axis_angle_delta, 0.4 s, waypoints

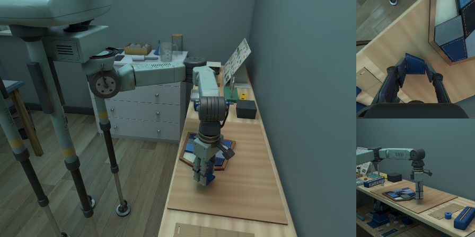R 638 -177 60, 0 0 -100, 53 85 0, 47. Base. Camera 655 -728 608, -17 83 -53, 98 20 0

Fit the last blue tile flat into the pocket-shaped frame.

position: -2.4 4.1 1.2; rotation: -0.01 0.00 1.00 38.2; gripper: 4.1
base: 0.0 0.0 0.0
